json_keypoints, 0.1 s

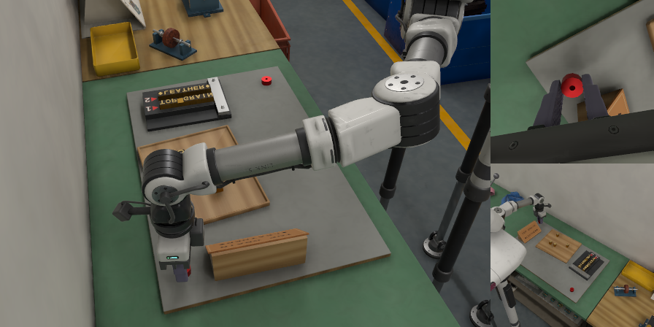R 817 261 53, 1 -1 -100, -23 -97 0, 26. Base. Camera 822 780 772, -17 -71 -68, -96 26 -3
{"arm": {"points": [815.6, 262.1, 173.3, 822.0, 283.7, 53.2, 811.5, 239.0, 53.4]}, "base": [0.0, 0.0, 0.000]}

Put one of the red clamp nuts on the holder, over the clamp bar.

{"arm": {"points": [811.0, 250.2, 210.0, 813.9, 259.5, 90.0, 810.3, 239.3, 90.0]}}
